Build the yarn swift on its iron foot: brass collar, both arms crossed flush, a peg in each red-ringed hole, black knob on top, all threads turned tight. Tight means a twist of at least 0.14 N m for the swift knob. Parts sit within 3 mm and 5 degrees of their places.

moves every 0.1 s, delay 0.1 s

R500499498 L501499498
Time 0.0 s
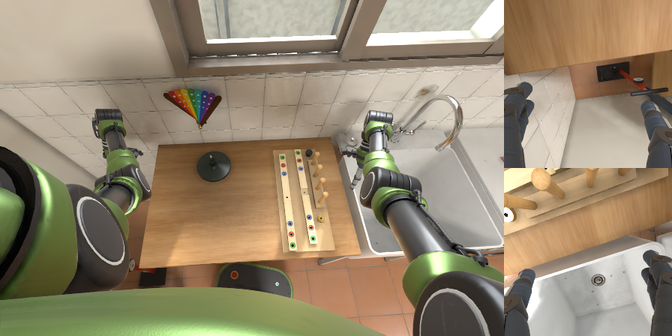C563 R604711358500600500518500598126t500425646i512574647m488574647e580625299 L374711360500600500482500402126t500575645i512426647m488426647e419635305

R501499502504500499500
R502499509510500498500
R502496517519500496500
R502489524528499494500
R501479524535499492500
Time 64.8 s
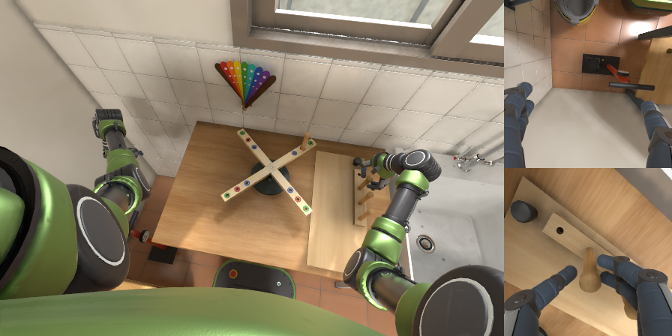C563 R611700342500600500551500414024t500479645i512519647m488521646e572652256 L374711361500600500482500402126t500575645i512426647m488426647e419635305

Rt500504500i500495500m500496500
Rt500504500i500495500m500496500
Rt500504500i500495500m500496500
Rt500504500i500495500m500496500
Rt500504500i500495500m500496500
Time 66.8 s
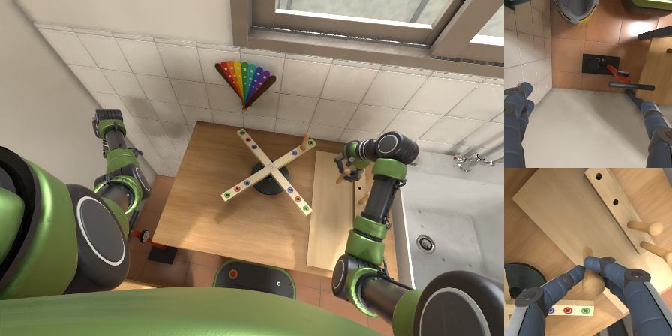C563 R579680340504600498572496431003t500489644i512503645m488515647e563653252 L374711361500600500482500402126t500575645i512426647m488426647e419635305

R414492493499474501500
R414492493499474501500
R414491493500474501500i500497499m500483493
R414491494500474501500
R414491494500474501500
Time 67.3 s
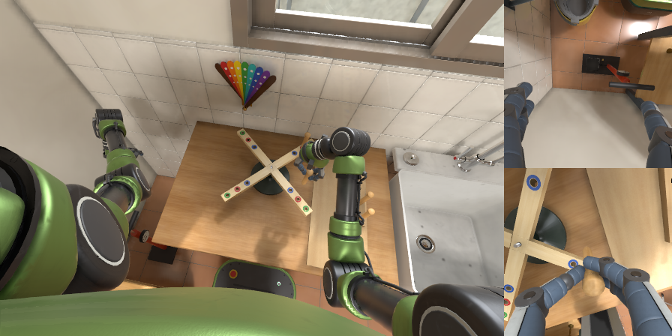C563 R545677338504600499591496460003t500489644i512503645m488514647e558654252 L374711361500600500482500402126t500575645i512426647m488426647e419635305

R414492494500475501500
R414492493500477501500
R414493493500478501500
R416496493500481501500
R421499494500483501500
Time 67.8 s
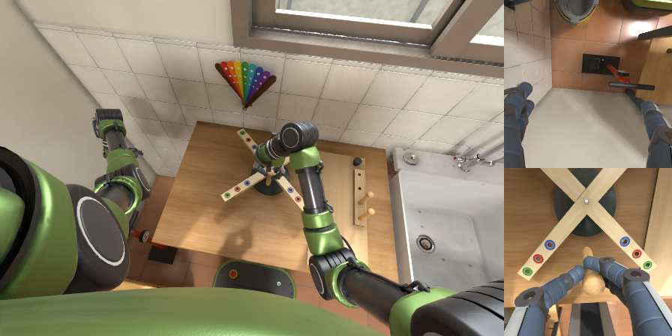C563 R511674336505600500600495492003t500489644i512503645m488514647e550652258 L374711361500600500482500402126t500575645i512426647m488426647e419635305

R435504495500487501500
R452508496500491501500
R471508497i500497499m500482492
R486506497
hold
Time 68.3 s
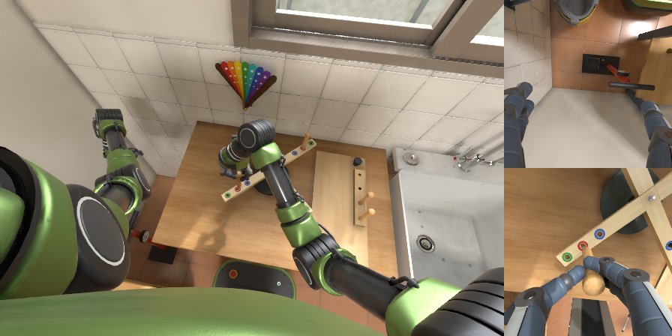C563 R487676334505600500599495509003t500489644i512503645m488514647e541649264 L374711361500600500482500402126t500575645i512426647m488426647e420635305

hold
R501499499500500501500
hold
hold
R500506501499500498500
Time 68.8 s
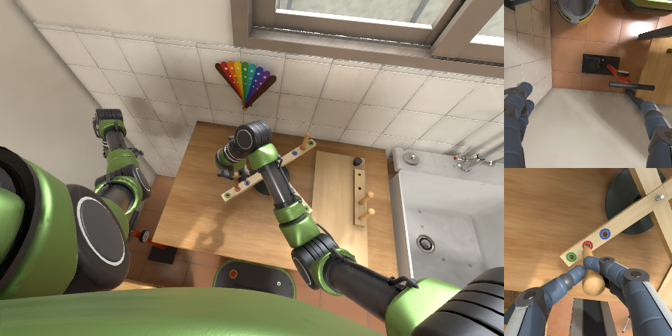C563 R485676334504600500599496509003t500489644i512503645m488514647e541649264 L374711361500600500482500402126t500575645i512426647m488426647e419635305

R500512502498500496500
R500516502497500496500i500498499m500481491
R500516501
R501517500
R501516499
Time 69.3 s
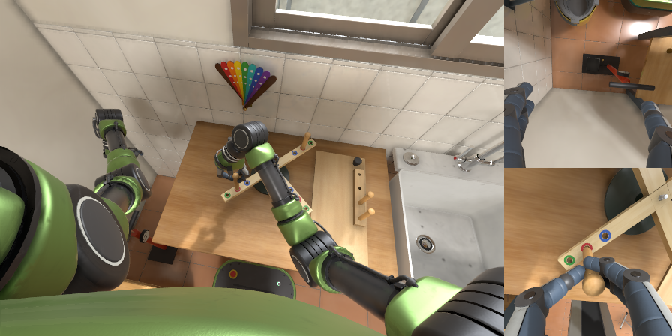C563 R485680335507600498599493510003t500489644i512503645m488514646e540648265 L374711361500600500482500402126t500575645i512426647m488426647e420635305

R501512499
R501507499
hold
Rt500512495i500499500
hold
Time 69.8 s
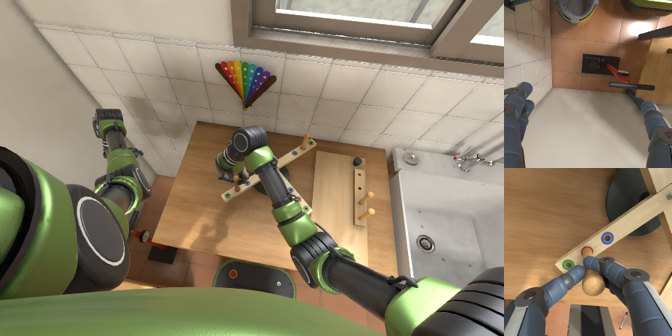C563 R485685335507600497599493510003t500489644i512503645m488514646e540649265 L374711361500600500482500402126t500575645i512426647m488426647e420635305

hold
Rt500506498i500499500m500490496
Rt500500499i500500499m500499500
Rt500499500i500502500m500501500
Rt500497500i500503500m500502500
Rt500497500i500505500m500503499
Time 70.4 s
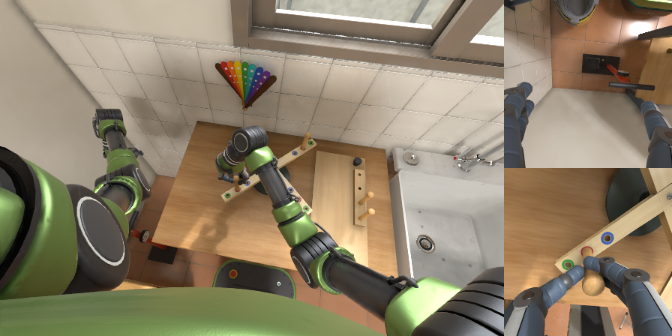C563 R485685335507600497599493510005t500487644i512503645m488516647e540649265 L374711361500600500482500402126t500575645i512426647m488426647e420635305

Rt500491500i500515501m500507499
Rt500483501i500524501m500517500
R501497499t500486501i500522501m500513500
R501488499i500514501m500507500
R501477499
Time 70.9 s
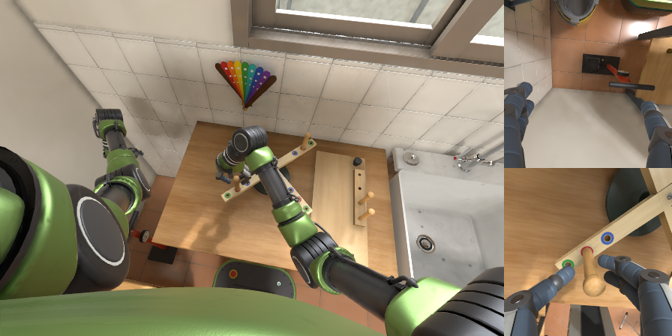C563 R485685335507600497599493510036t500473645i512524646m488529647e540649265 L374711361500600500482500402126t500575645i512426647m488426647e420635305

R503463498500502500500m500499500
R509453498501504500500t500499500
R527449497500508500500
R547451496500512501500
R567465494500516501500
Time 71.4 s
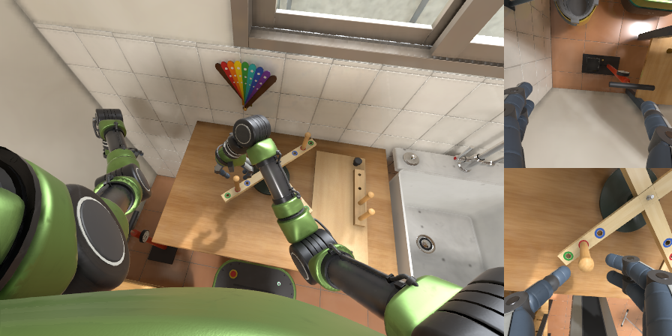C563 R488672335507600498600493506043t500470645i512529647m488530646e540648267 L374711361500600500482500402126t500575645i512426647m488426647e420635305

R580481493501519501500
R586497491501521501500
R588506491501523501500
R588512492500524501500
R587515492501525500500
